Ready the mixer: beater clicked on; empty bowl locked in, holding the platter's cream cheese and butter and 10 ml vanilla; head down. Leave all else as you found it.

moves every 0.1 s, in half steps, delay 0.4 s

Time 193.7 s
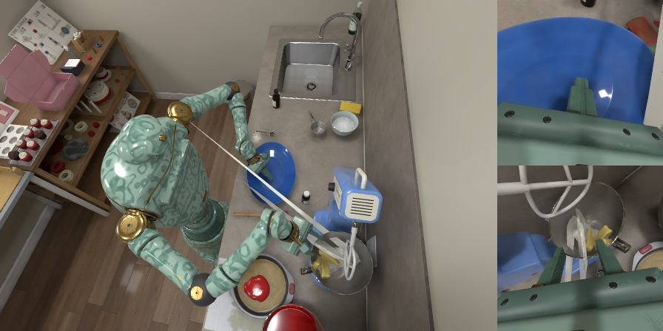C561 R527731292562576482449522417050e438709259 L491800388554570453434501425000e448734480

R421502575490466513500 L502432509
R415504577489464516494 L502428519500498500510
R418506578489464516500 L508434537499496498507
R421506578489464516495 L515440556499496498500
R424512581492466516500 L520444575499494498505
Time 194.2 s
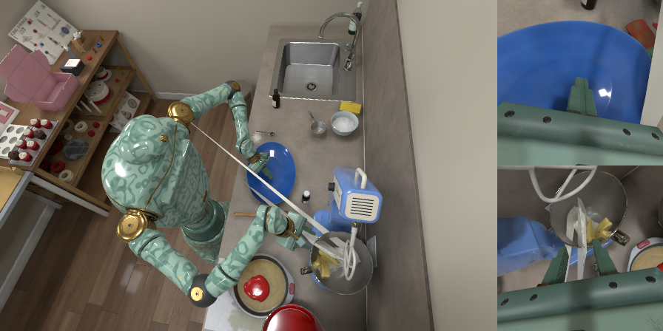C561 R518731300560579487460516410040e437707257 L491794389554571454434500425000e447729482

R424516581492470516500 L521442587498492497510
R428522580492472516500 L522442591498492497500
R434528581494474515500 L522442591498492497504
R439536582495478514500 L523442593498492497500
R442542582495482514497 L523442593498492497505
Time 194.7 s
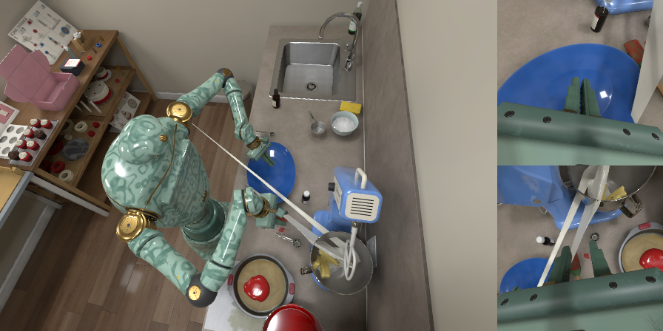C561 R498733320552586498488504401029e439703260 L494778403556569455437501422014e435717493

R445546582497486512497e532514559 L522442591498492497500
R448548583500486513500 L522442591498492497504
R450552583500488513500 L522442591498492497500
R452552582498488511500 L522446584499492496500
R450554583497488512500 L513466553
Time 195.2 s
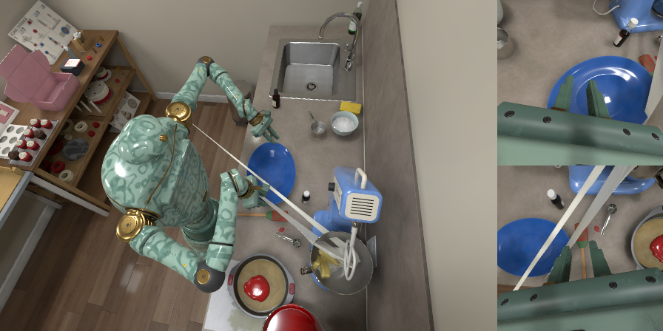C561 R481742342541591502508499400026e446702273 L500762427562567458443500418023e415709501

R450552583498488514500 L505488519499498498500
R451552580500488513500e513538576
R452552579498488511500e508544577 L499500498500500500500
R451552580498488511500
R452552579498488511500
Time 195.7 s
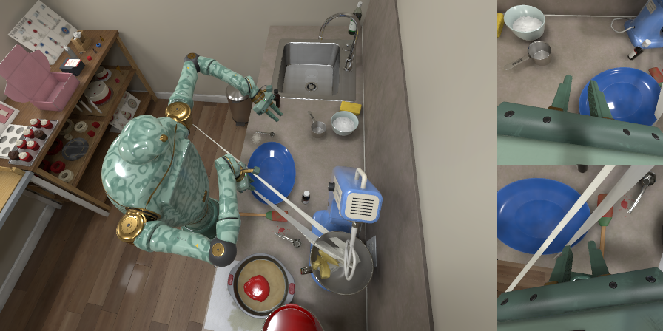C561 R468756364530595504519498402026e452707292 L505750446566564461448501415027e406706503

R460556566500490510500
R471562547500492507500
R485570524e487560523
R496570508
R498546501
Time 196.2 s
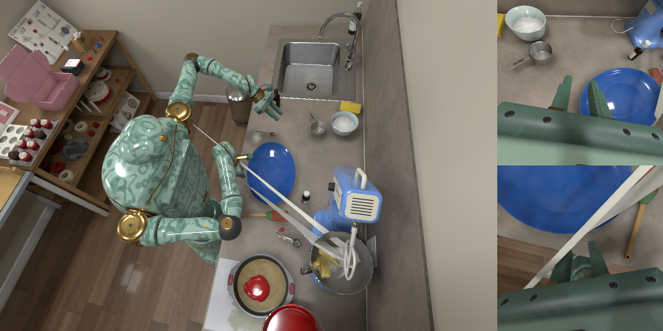C561 R456770385519598505530499405026e453718312 L505750447566564461448500414027e406706503

R499516498 L500500500
hold
hold
hold
hold
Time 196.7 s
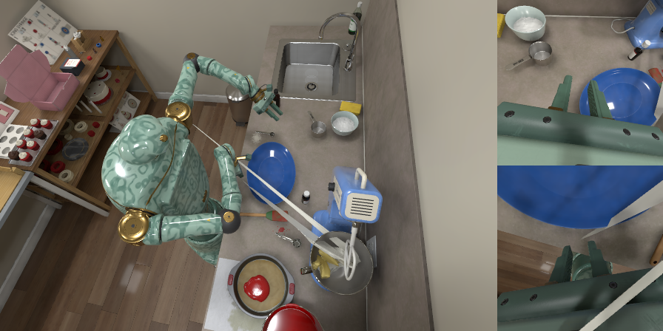C561 R453785390516598505532500405026e450728316 L505750446566564460448500414027e406706503

R500496500 L500496500
R500488500e503468500 L498486501e500484500
R500474500e502438503 L497474500e500464500
R500460500e500424503 L497462500e500448500
R497452500e498420504 L499452498e502444499
R497444500e498416504 L500442500e500444500
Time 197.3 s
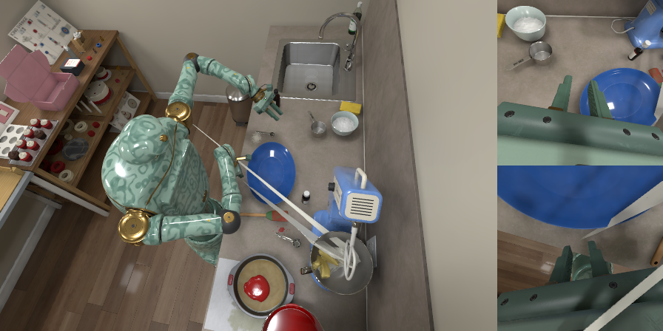C561 R453784390517598505532500405026e451726315 L505749447566564460448500415027e406705503

R499448498e497426502 L500448500e500448500
R500456500e496438501 L499456498e500452500
R500460500e494444502 L499460498e500456500
R500454500e494440502 L500454500e500452500
R500454500e496440501 L500454500e500450500
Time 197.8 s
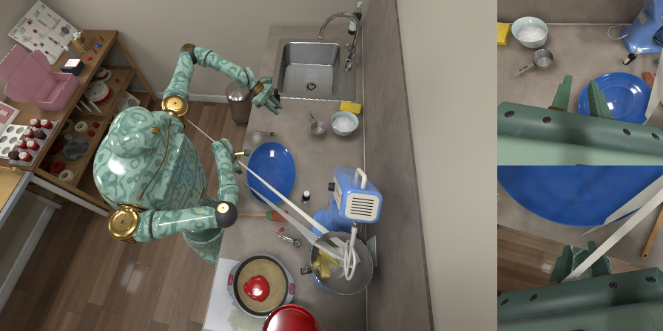C561 R453771390517598505532500405026e450705316 L505736447566564461448500414027e406691503

R499460498e497446502 L499460498e500454500
R499464498e497454502 L499464498e500464500
R500466500e496456501 L500466500e500464500
R500460500e497448502 L500458500e501458502
R497458500e497444502 L497458500e500452500
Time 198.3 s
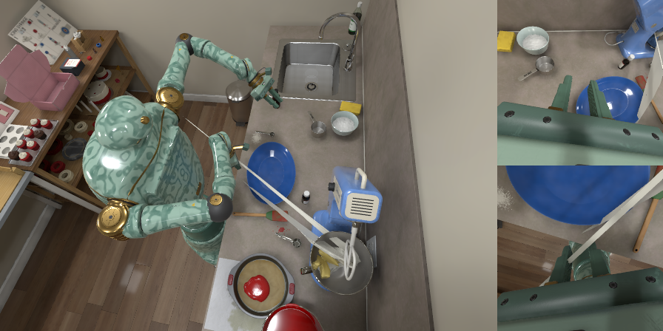C561 R453760390517598505532500405026e449689317 L505725446566564461448501415027e406679503

R499458498e497446502 L499460498e500454500
R500460500e497446502 L500462500e502456499
R502466499e496450505 L500466500e502458499
R500478500e496458505 L500476500e503462500
Re498472504 Le504476499
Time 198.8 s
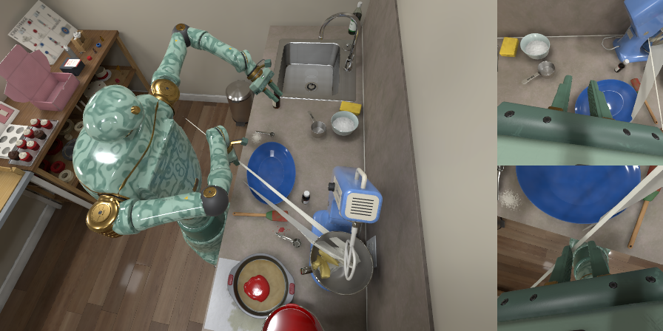C561 R453750390517598505532500405026e448676318 L505715446566564461448501415027e406668503

hold
hold
L500496500
R499496498
hold
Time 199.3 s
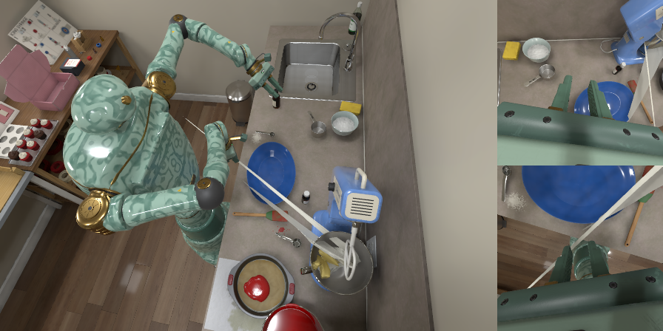C561 R453745390517598505532500405026e448667319 L505711446565564460448500415027e407660502

B500501500
B499502500
B498504500
B497506500
B497507500
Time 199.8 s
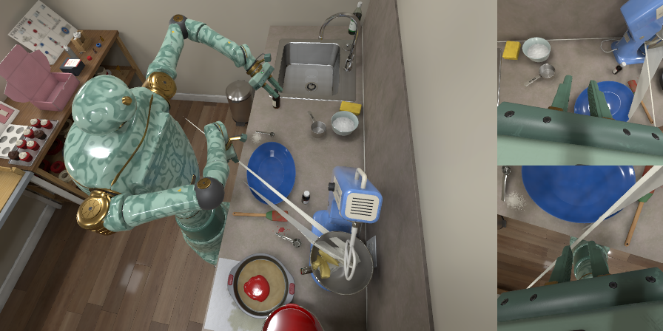C561 R453745390517598505532500405026e448667319 L505710446566564461448501415027e407660502

B497508500
B496509500
B496509500
B496509500
B496509500
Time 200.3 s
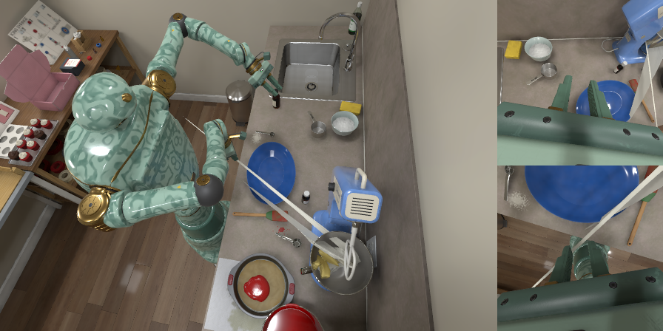C561 R452745394517598505532500405026e447667322 L504710450566564461448501415027e406660506

B496509500
B497508500
B497507500
B498505500
B498503500
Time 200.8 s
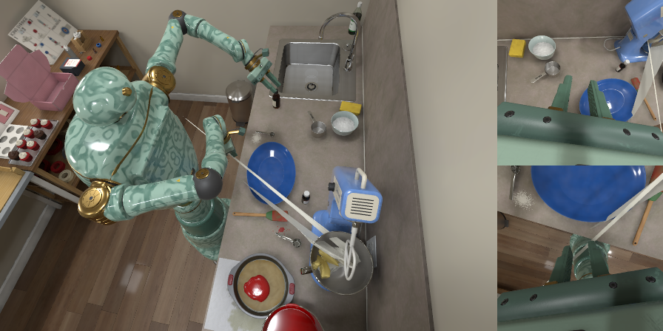C561 R451745399517598505532500405026e446667327 L503710455566564460448501415027e405660511

hold
hold
B500501500
hold
hold
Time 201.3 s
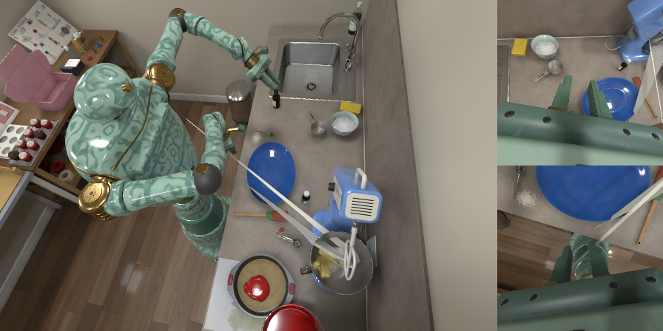C561 R450745401517598505532500405026e445667330 L502710458566564460448500415027e404660513

B500501500
B499502500
B499503500
hold
B499503500
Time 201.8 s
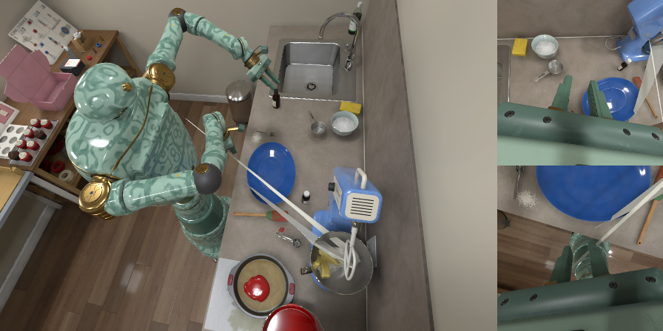C561 R451745402517598505532500405026e445667330 L502710458566564460448500415027e404660514

B498503500
B498503500
B499503500
B499504500
B498504500
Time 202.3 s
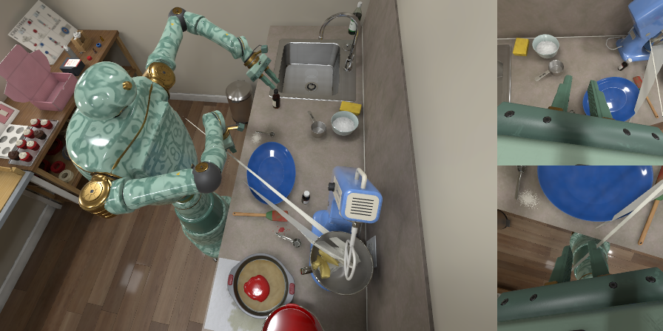C561 R450745403517598505532500405026e445667332 L502710459566564461448501415027e404660515

B498504500
B498505500
B498505500
B498505500
B498505500
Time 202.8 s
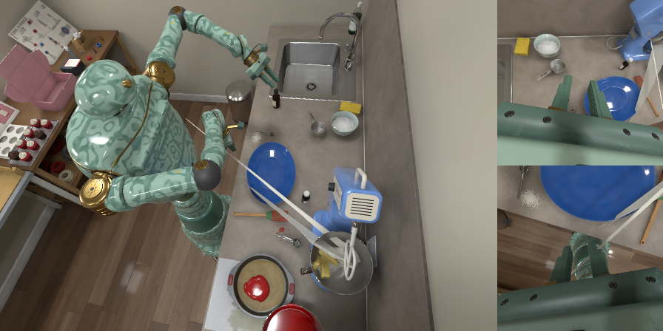C561 R450745405517598505532500405026e444667334 L502710461566564460448500415027e404660517

B498505500
B498505500
B498505500
B497505500
B497505500
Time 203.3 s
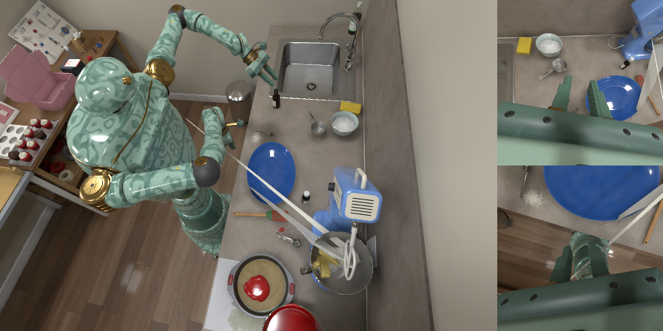C561 R449745408517598505532500405026e444667337 L501710464566564460448500415027e403660520

B498505500
B498505500
B498505500
B498505500
B498505500
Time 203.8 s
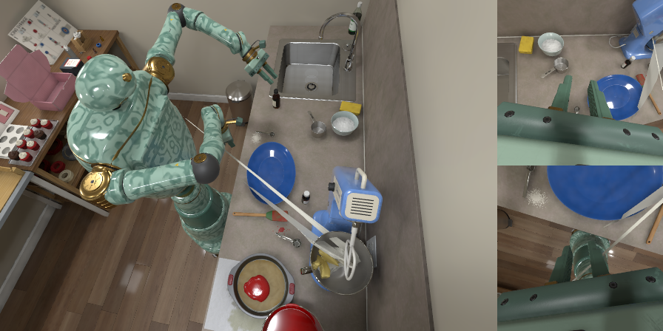C561 R448745411517598505532500405026e443667340 L500710467566564460448501415027e402660523

B498505500
B498505500
B498504500
B498504500
B498504500
